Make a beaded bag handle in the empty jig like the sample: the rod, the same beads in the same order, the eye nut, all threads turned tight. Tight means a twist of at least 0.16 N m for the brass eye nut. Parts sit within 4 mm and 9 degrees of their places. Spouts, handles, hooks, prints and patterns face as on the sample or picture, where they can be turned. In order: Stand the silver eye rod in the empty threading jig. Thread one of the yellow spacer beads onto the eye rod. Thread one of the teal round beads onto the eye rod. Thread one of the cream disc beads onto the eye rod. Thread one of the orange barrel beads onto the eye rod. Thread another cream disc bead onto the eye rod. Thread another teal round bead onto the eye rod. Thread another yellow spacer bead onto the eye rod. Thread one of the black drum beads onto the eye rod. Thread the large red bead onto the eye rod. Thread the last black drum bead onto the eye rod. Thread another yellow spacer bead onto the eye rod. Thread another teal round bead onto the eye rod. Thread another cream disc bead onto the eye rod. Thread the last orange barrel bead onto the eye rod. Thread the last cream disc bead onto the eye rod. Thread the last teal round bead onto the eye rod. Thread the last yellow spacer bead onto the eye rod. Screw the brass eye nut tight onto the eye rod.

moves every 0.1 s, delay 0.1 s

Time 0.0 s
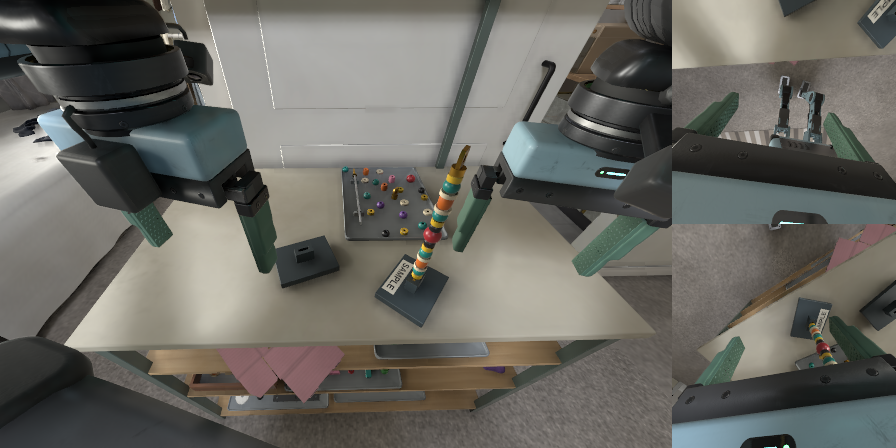C543 R548552292501600500404500526110e613510251 L470546288500600500597500474110e395509295 E515543

hold
R500495500
R500488500
R500476500
R500463500
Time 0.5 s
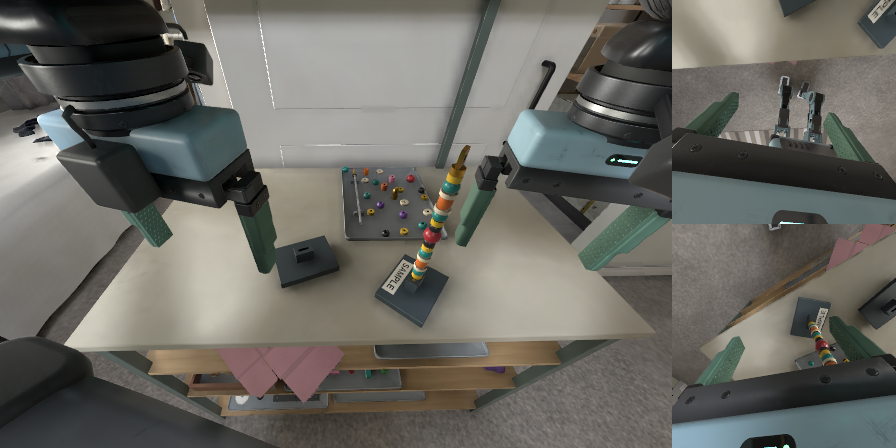C543 R548546292500600500404500526110e612508250 L470546288500600500597500474110e395509295 E515543

R500456501e489480496
R500454501e488479495
R500462500e489483497
R500473500
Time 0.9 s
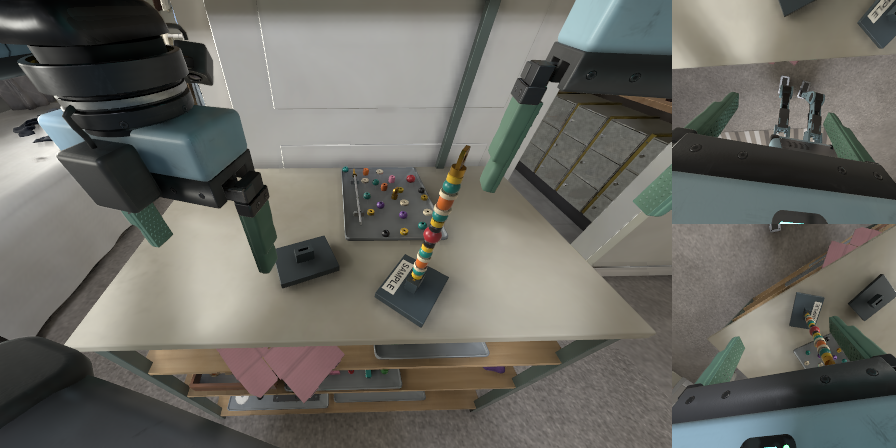C543 R548530292500600500404500526110e609502249 L470546288500600500597500474110e395509295 E515543

R500485500
hold
hold
hold
B500499503
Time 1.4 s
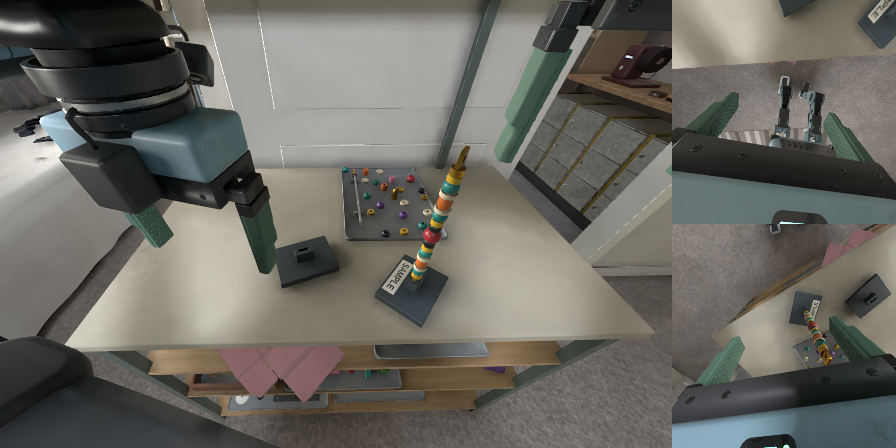C543 R548525292501600500404500526110e606499249 L470547288500600500597500474110e395509295 E515543

B501495510
R501500500 B501491520
B502486530
B503481539
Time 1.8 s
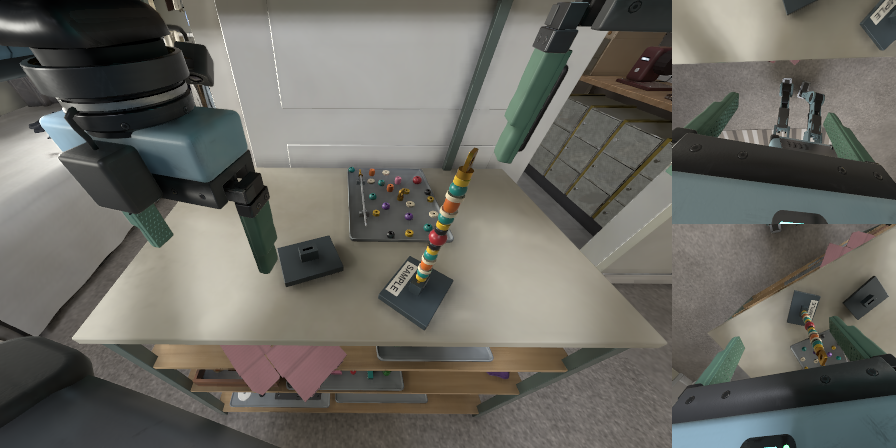C543 R548525292501600500404501526110e607499248 L470547288501600500597499474110e395509296 E515543

B504477548
B505474556
B506471564
B506468569
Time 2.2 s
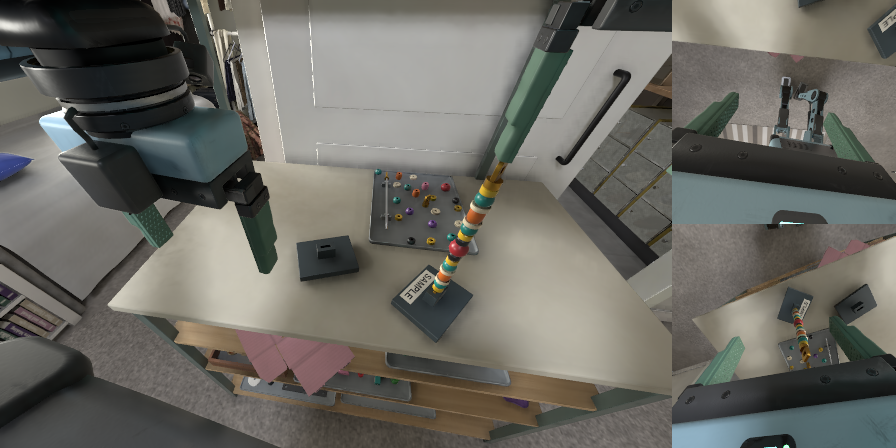C543 R548525292501600500404501526110e607499249 L470547288501600500597499474110e395509295 E515543

B506466573
R500500500 B507464577
B508463580
B508463582
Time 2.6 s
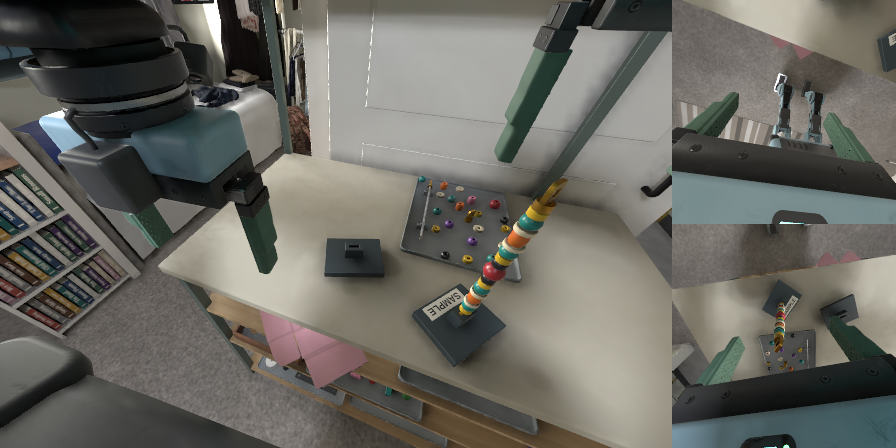C543 R548525292501600500404501526110e606499246 L470547288501600500597499474110e396509299 E515543

B508463581
B508464579
B507465576
B506467572
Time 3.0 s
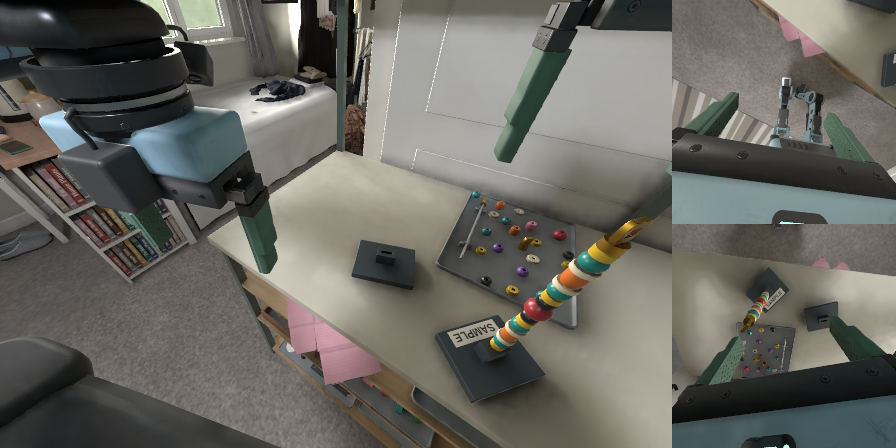C543 R548525292501600500404500526110e606499246 L470547288501600500597500474110e395509298 E515543

B506468568
B505472561
B505475554
B504479546
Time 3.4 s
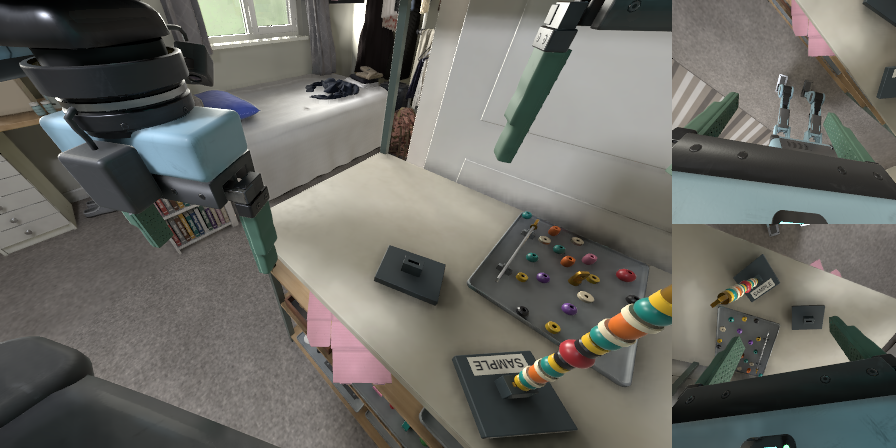C543 R548525292500600500404500526110e606499247 L470547288500600500597500474110e395509297 E515543

B503483537
B502487528
B501492517
B500497507
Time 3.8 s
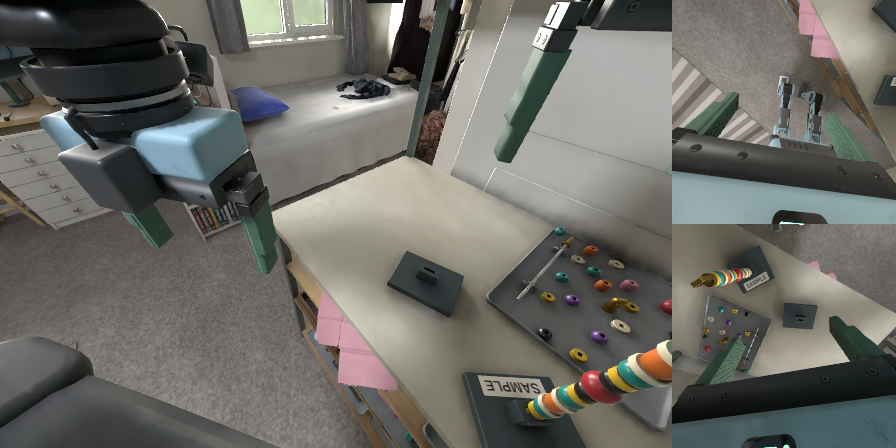C543 R548525292501600500404500526110e606499248 L470547288500600500597500474110e395509296 E515543

hold
hold
hold
hold
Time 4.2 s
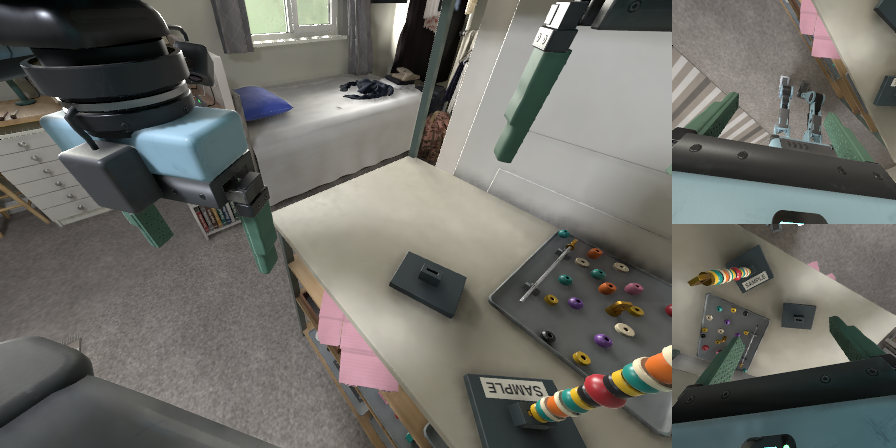C543 R548525292501600500404500526110e607499249 L470547288500600500597500474110e395509295 E515543

E499500
E486499
E459498
E425496
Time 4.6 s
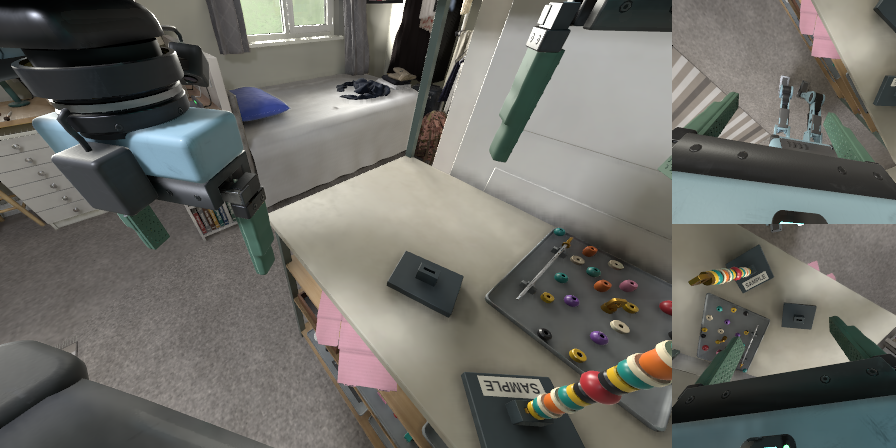C543 R546525294501600500403500524110e606499252 L468547287500600500597500477110e393509292 E514543

E393495
E371494
E361493
E364493
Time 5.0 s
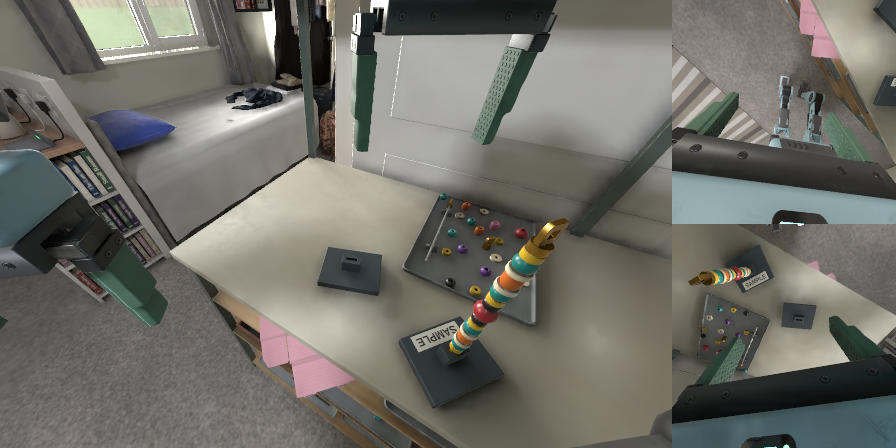C542 R514525307500600500402500479110e585499295 L446547267500600500598500521110e376509239 E488542

E382494
E412496
E448498
hold
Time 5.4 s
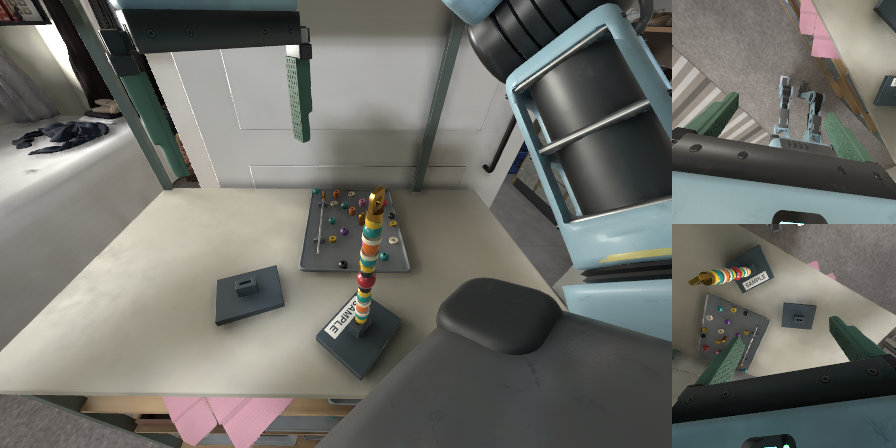C540 R474526303500600501425500434110e542500328 L434548236500600500575500566110e387510177 E459540

hold
hold
hold
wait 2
R500505506501501501460
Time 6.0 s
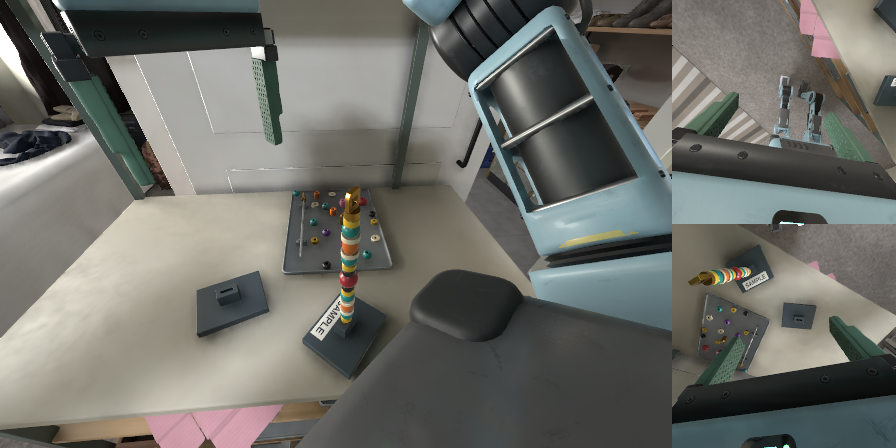C540 R472526303500600501427500432110e539500329 L434548234500600500573500568110e388510173 E457540

R500511514503503501460
R501519526506505502460
R501526535508507503460
R502531541510508504460
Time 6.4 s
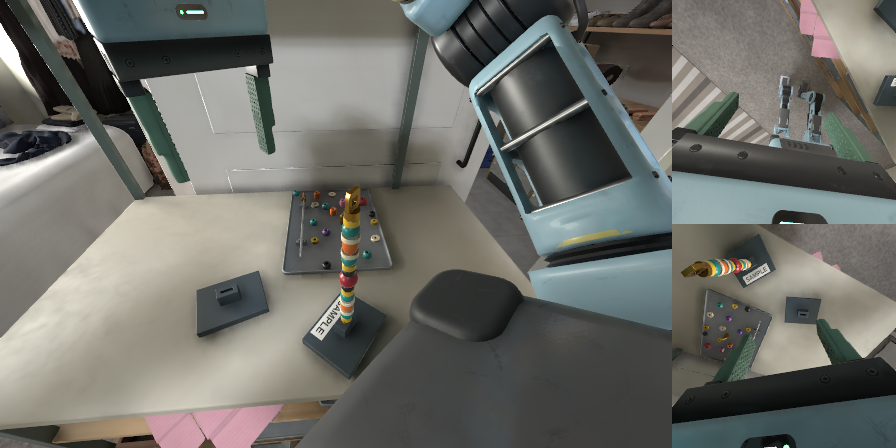C540 R472530309498600505424502435073e542502331 L434548234500600500573500568110e388510174 E457540

R502533543510509505460e519515511
R502532544510509505500
R502532544511509505500
R501533544511509504500
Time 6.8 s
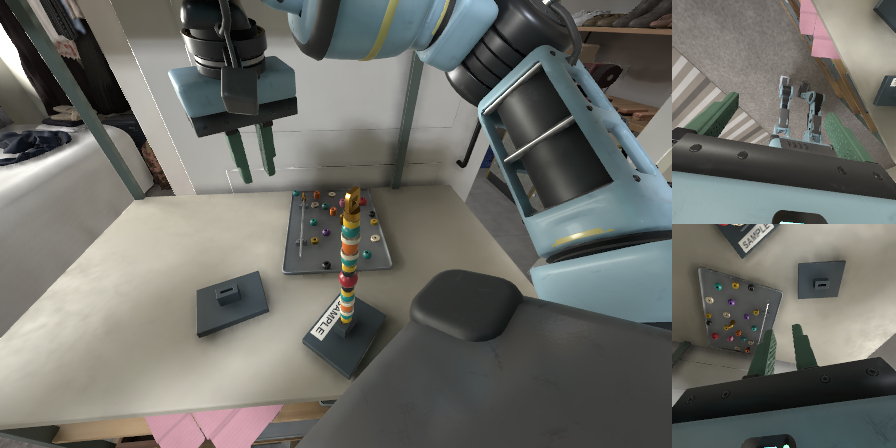C540 R472544327493598520416505446018e549509336 L434548234500600500573500568110e388510173 E457540

R501533544511509504500
R502532544511509505500
R502532544510509505500e510516506
R502532544510509504500e508514505
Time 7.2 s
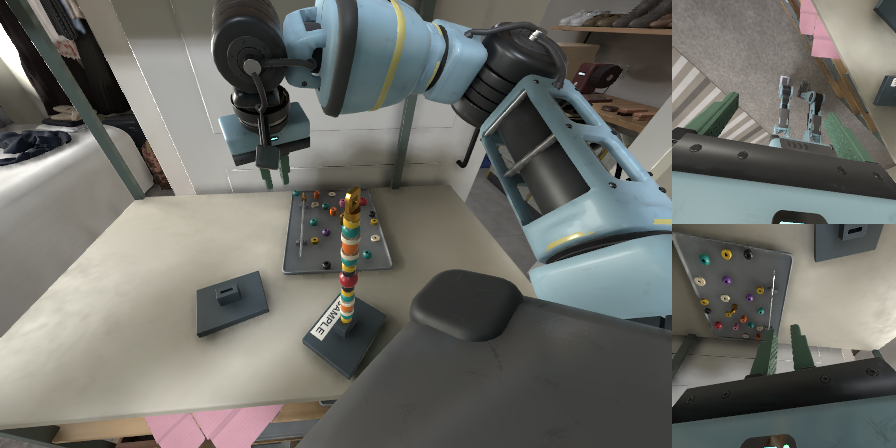C540 R473558346491593537409507459018e554517340 L434548234500600500573500568110e388510173 E457540

R502532544511509504500
R502532544511509505500
R503532544510509505500
R503532545511509505500
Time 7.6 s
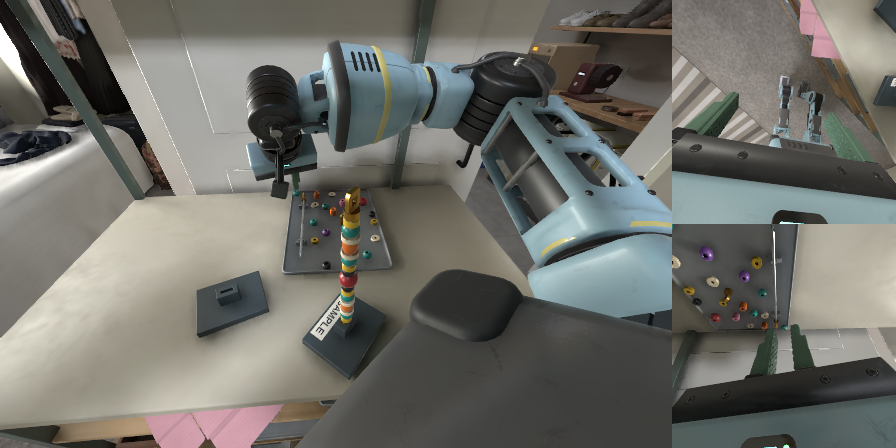C540 R473572365491585551404506473018e556524342 L434548234500600500573500568110e388510174 E457540

R503531544511509505500
R502529541510508504500
R502526538509508504500
R501521529507506503500
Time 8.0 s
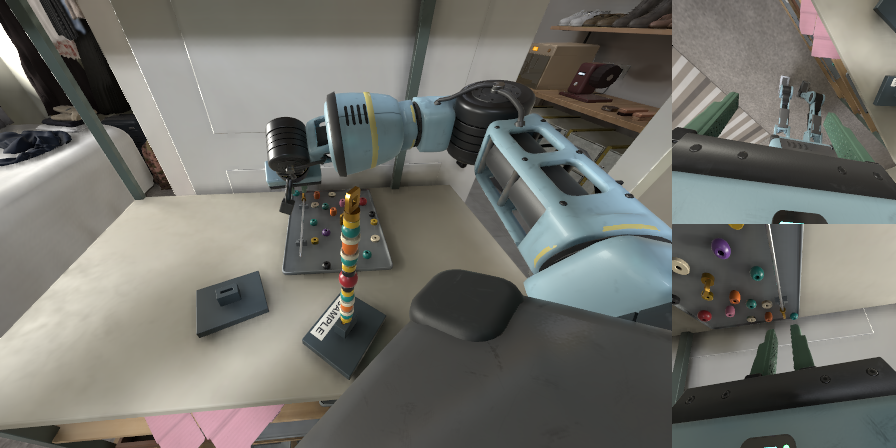C540 R474585384493576564401503486018e555532344 L434548234500600500573500568110e388510173 E457540

R501513518505504502500
R500506508
hold
R500500500
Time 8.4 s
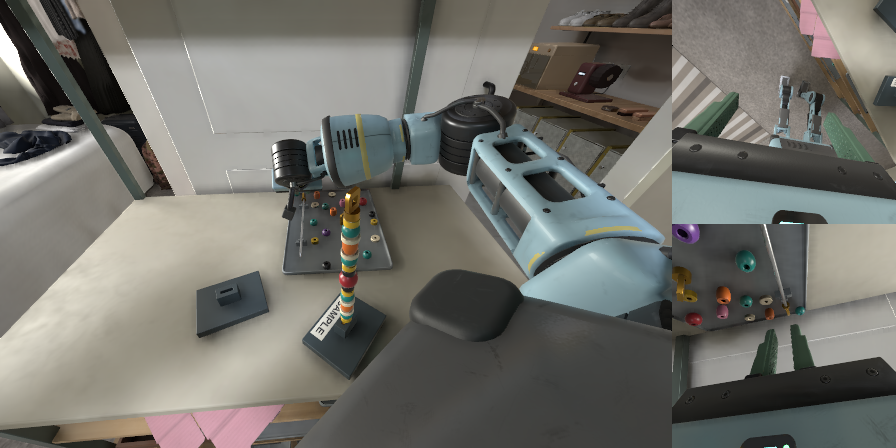C540 R475591393495571570400500493018e553536345 L434548234500600500573500568110e388510174 E457540

hold
R500501500
R499507500
R499515500
R499526499e492509501
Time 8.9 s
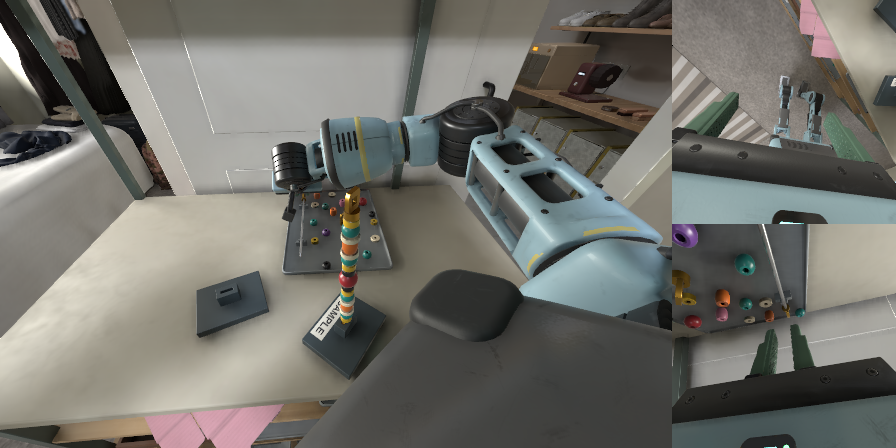C540 R474593393495571570400500493018e553537345 L434548234500600500573500568110e388510174 E457540

R498534499500501500500e490512501
R498533499e490514501
R498526499e494512500
R499518499e495509500
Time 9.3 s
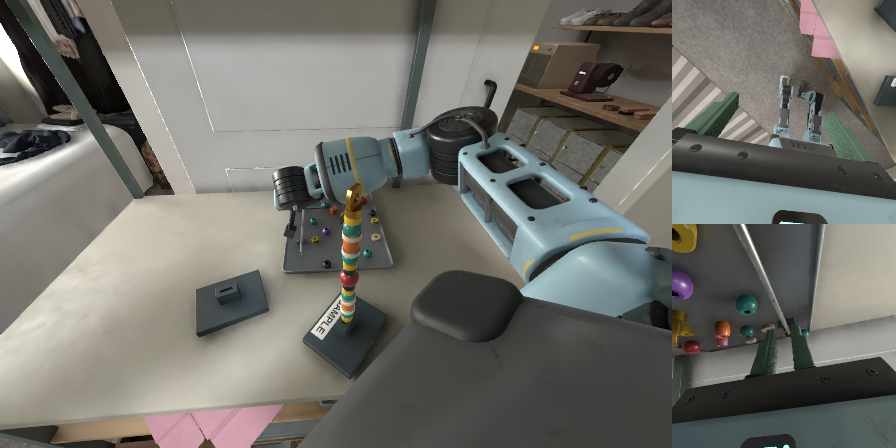C540 R474607393496571570400500494018e550542345 L434547234500600500573500568110e388510173 E457540

R500514499e496507500
R501509499e499504500
hold
hold
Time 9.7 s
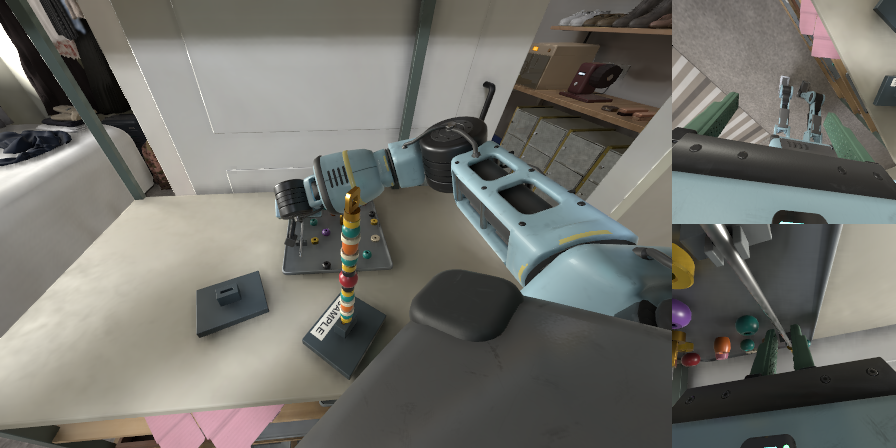C540 R474611393495571571400500494018e549545345 L434548234500600500573500568110e388510174 E457540

R500500500500500500482
hold
hold
hold
hold
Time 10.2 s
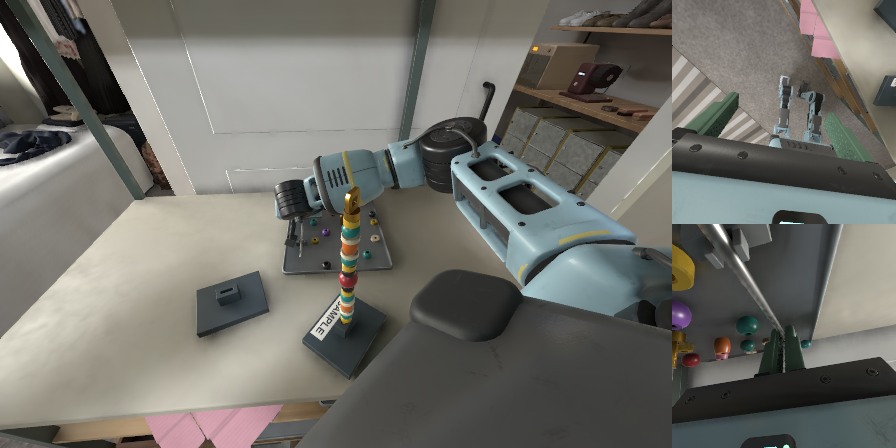C540 R474611393495571571400500493005e549545345 L434548234500600500573500568110e388510173 E457540

hold
R500492500
R500484500
R499473499499501502500
R498467496498502504500
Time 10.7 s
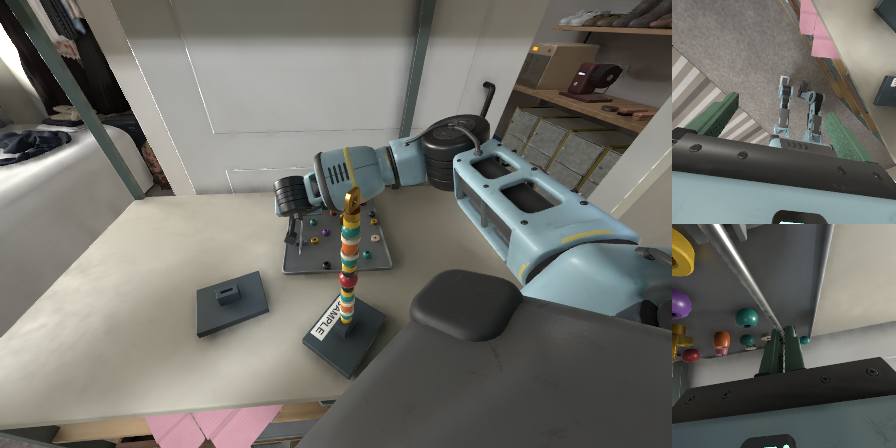C540 R474608393495571571400500493005e549543345 L434548234500600500573500568110e388510173 E457540

R495470490495504509500
R492478484492506514500
R490484481490507517500
R490487479488508518500
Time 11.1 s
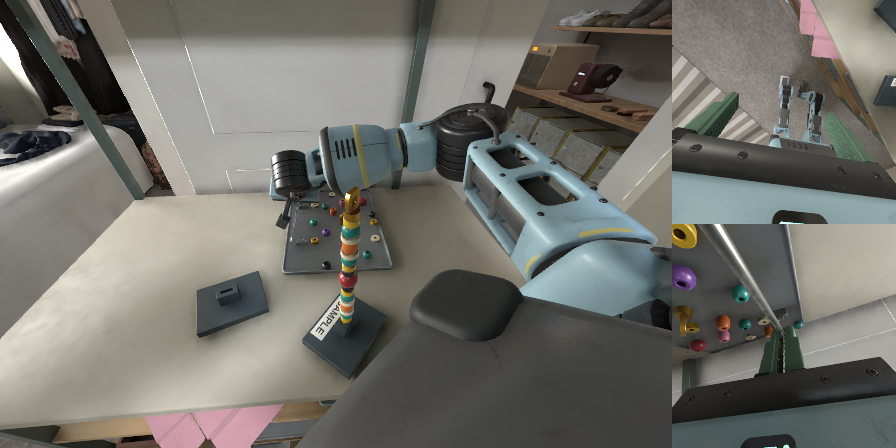C540 R471596387488576564401484501005e555539345 L434548234500600500573500568110e388510174 E457540

R489489478487508518500
R489489477487509518500
R489489477486509517500e508499500
R490489477485509517500e510497499
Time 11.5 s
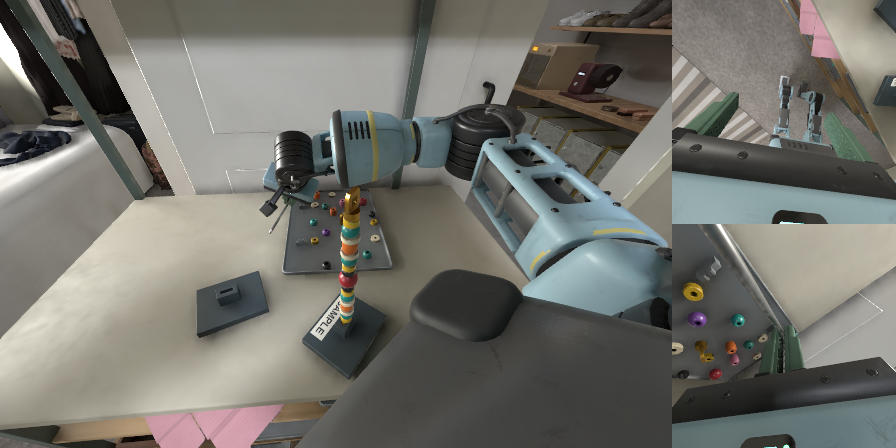C540 R467591379476581553409463516005e558539345 L434548234500600500573500568110e388510173 E457540

R489488477484510516500e509499499
R489486478484510516500
R490492477483510514500
R490488478483509513500
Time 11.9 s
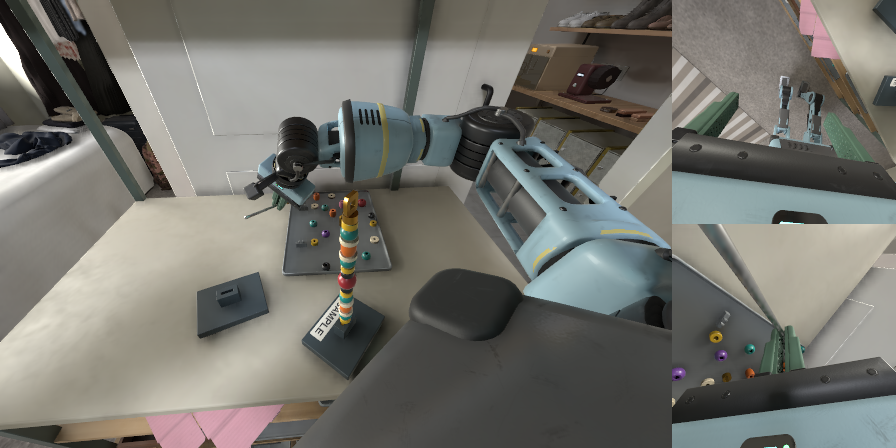C540 R462588369462585538424449539005e561540345 L434549234500600500573500568110e388510174 E457540

R490487477482509512500
R490488477481510512500
R490488477481510511500
R490487477481509510500
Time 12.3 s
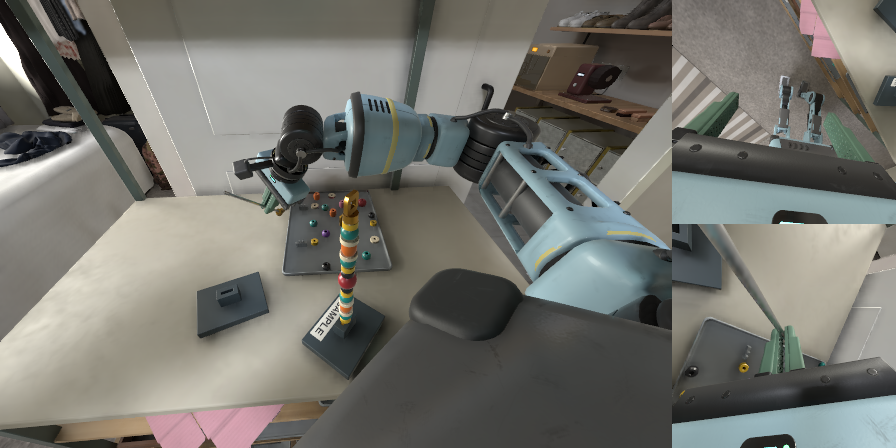C540 R458583359451584521441450563005e563541345 L434549234500600500573500568110e388510174 E457540

R490487477480509509500
R490487477479509508500
R490487477479509508500
R490487477479509507500
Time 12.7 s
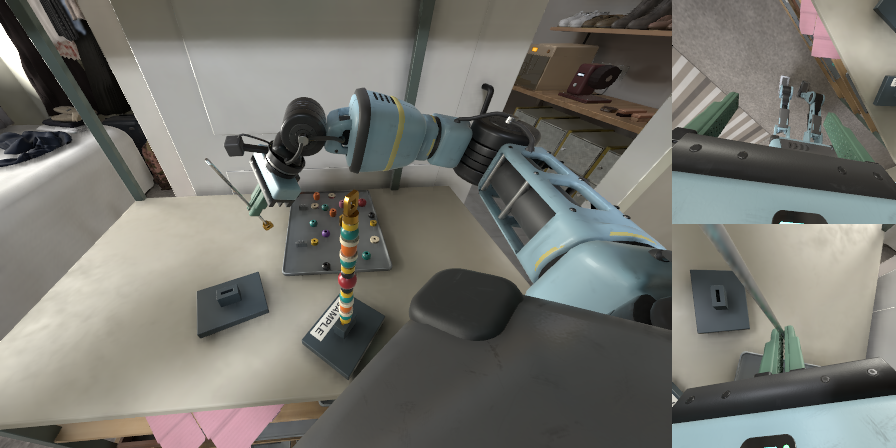C540 R454577349441581504457465583005e564543345 L434549234500600500573500568110e388510174 E457540

R491488477479508506500e499500501
R491490478480507505500
R494500483484505503500
R495507489489504503500
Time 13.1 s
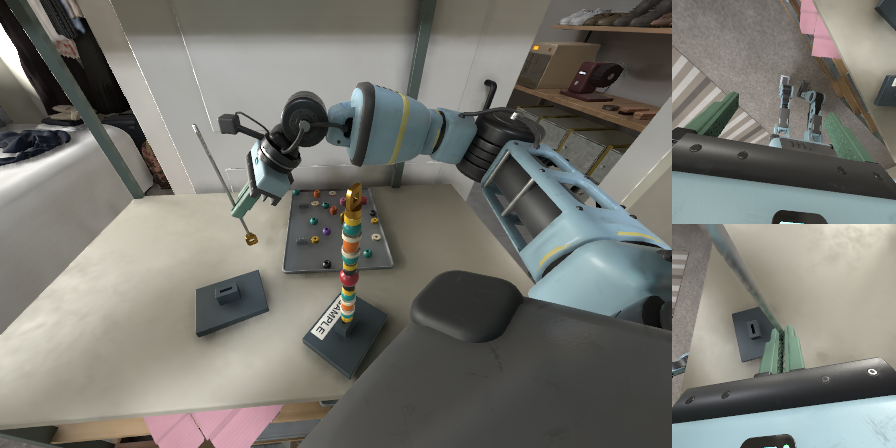C540 R451570339434574487470490595005e565541344 L434547233501600500573500568110e389509173 E457540

R498518494494502501500
R499516498
R500509500499500500500
R500503500
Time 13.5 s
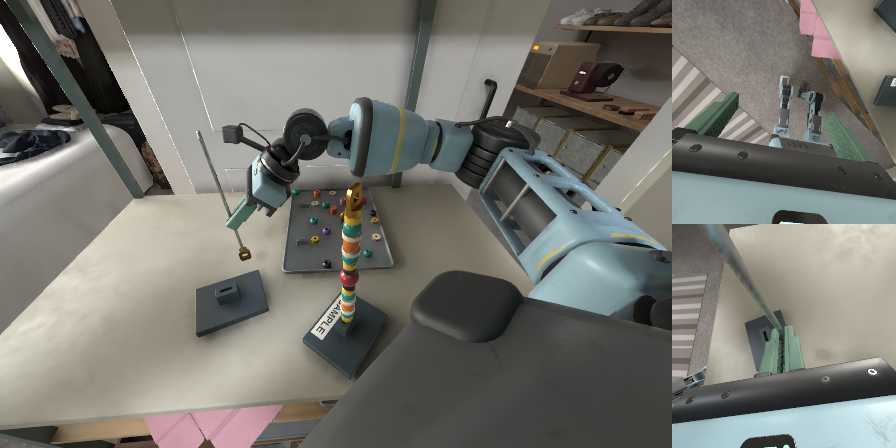C540 R449575336432571481474500596005e565544344 L434546233500600500573500568110e389509173 E457540

hold
hold
R498500495
R496500488
R492499479
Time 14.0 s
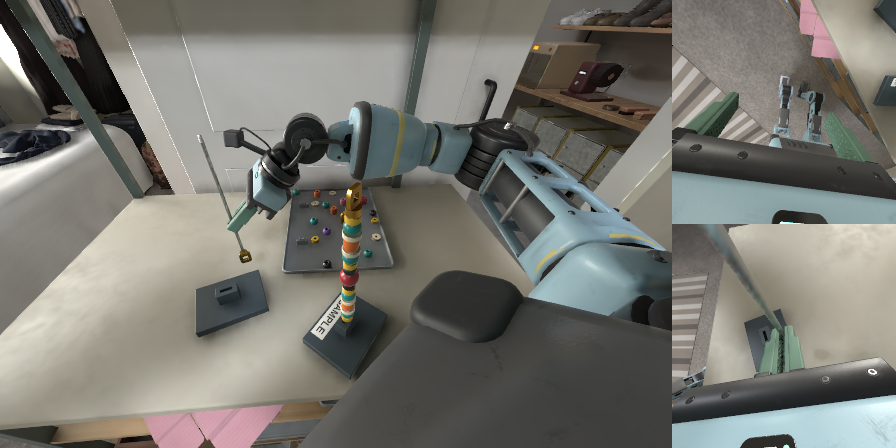C540 R449576335432571481474500596005e564545345 L434546233500600500573500568110e389509173 E457540

R489499472
R489499470
R491499474500499500500
R494502483
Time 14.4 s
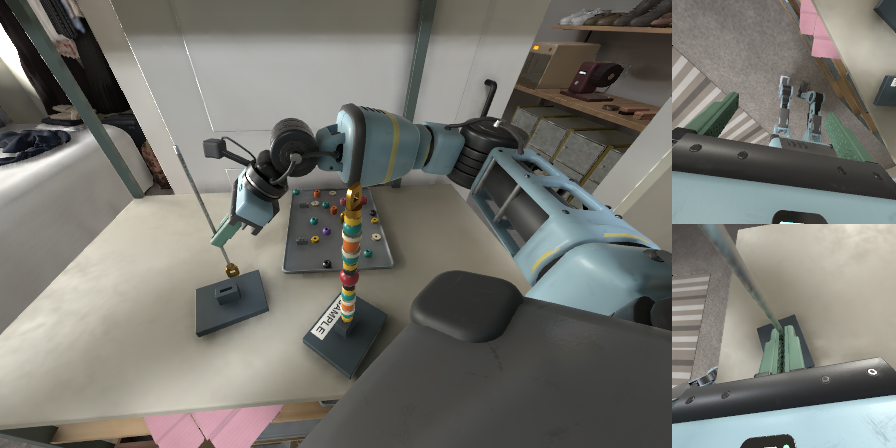C540 R445576324432571481474500596005e560544345 L434546233500600500573500568110e389509173 E457540

R497505491
R499504496
hold
R500500500
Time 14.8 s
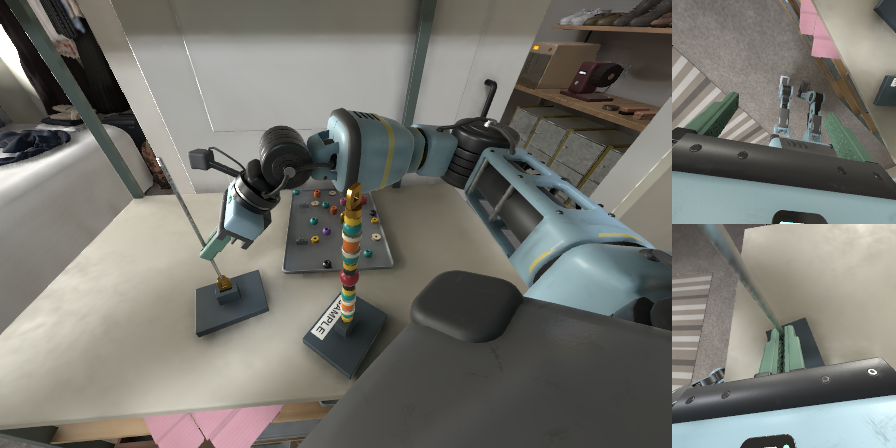C540 R443577319432571481473500596005e557544345 L434546233500600500573500568110e389509173 E457540

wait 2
R500501501
R500502501
R500504500
R500505500
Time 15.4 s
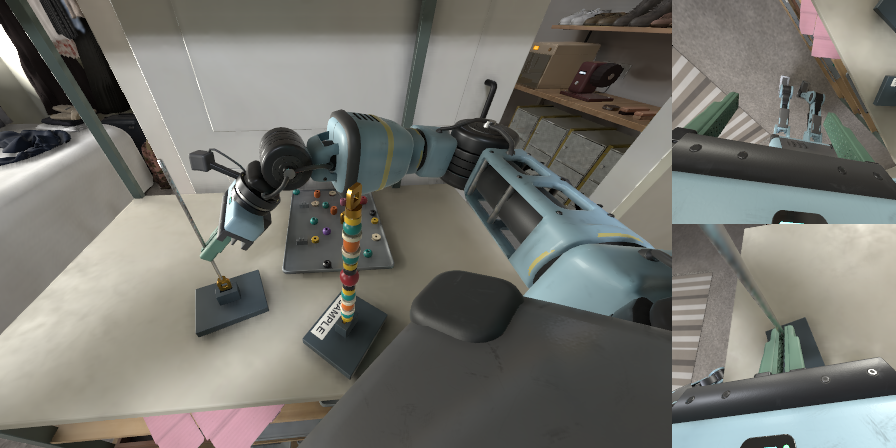C540 R443577319432571481473500596005e557544345 L434546233500600500573500568110e389509173 E457540

R500506500
R500506500
R500506500
R501506500
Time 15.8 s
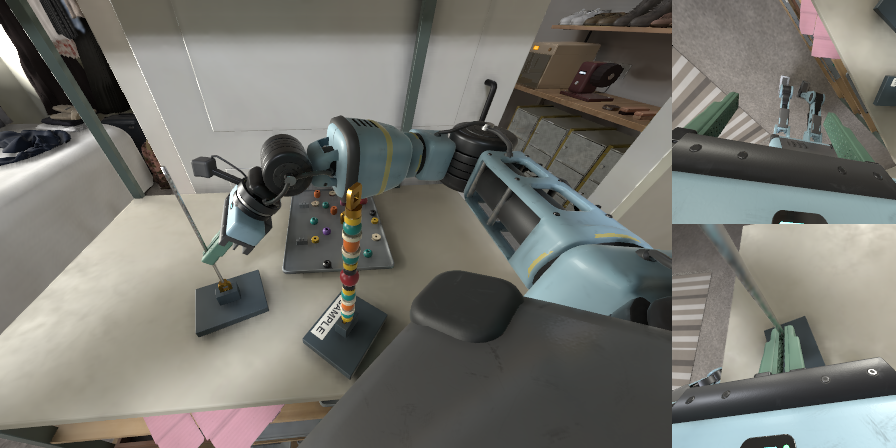C540 R443580319432571481473500596005e557546345 L434546233500600500573500568110e389509173 E457540

R501505500
R501505500e500498500
R500505500
R501506500
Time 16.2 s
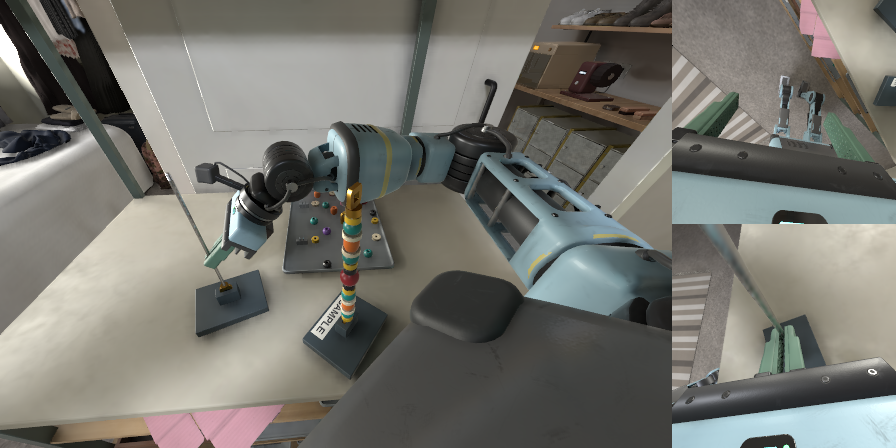C540 R443582319432570481473500596005e558546345 L434546233500600500573500568110e389509173 E457540

R501506500
R501506500
R501505500
R500505500
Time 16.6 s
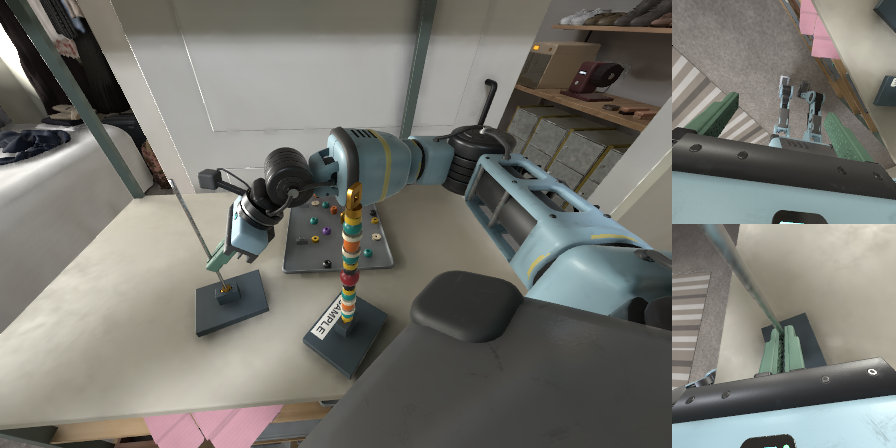C540 R443585319432570481473500596005e558547345 L434546233500600500573500568110e389509173 E457540

hold
R500500500500500500500
hold
hold
hold
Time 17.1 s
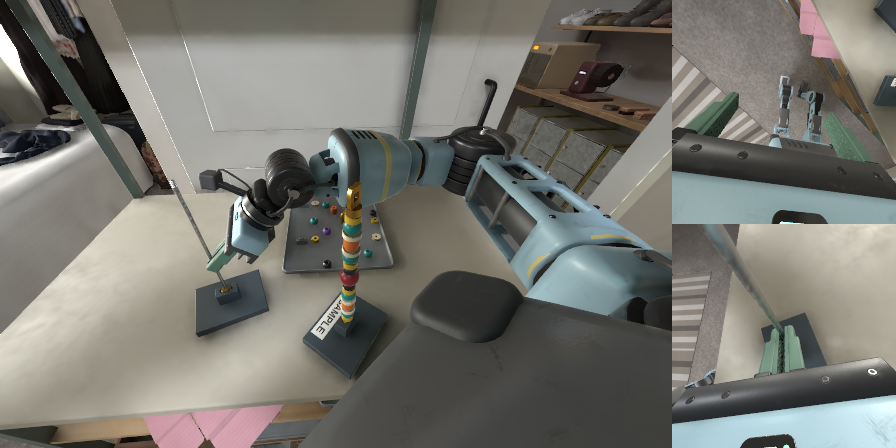C540 R443585319431570481473500596005e558547345 L434546233500600500573500568110e389509173 E457540

hold
hold
R500500500500500499519
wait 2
R500500500
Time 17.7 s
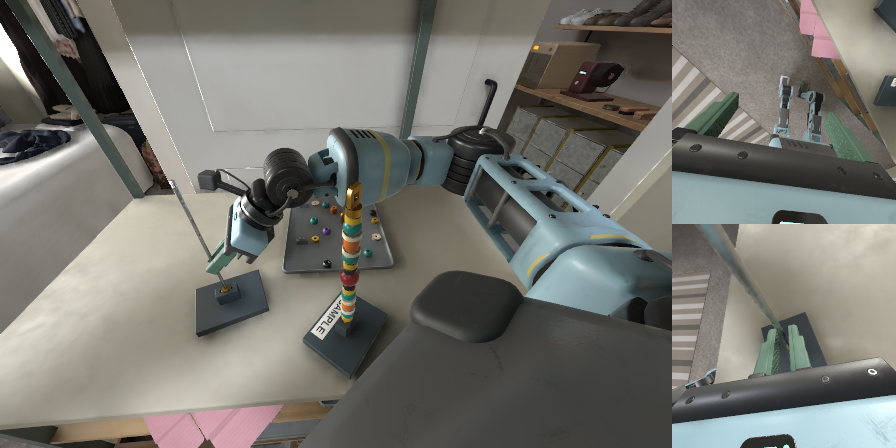C540 R443585319432571481473500596020e558547345 L434546233500600500573500568110e389509173 E457540

hold
R505499501
R513497503500500500507
R525495508
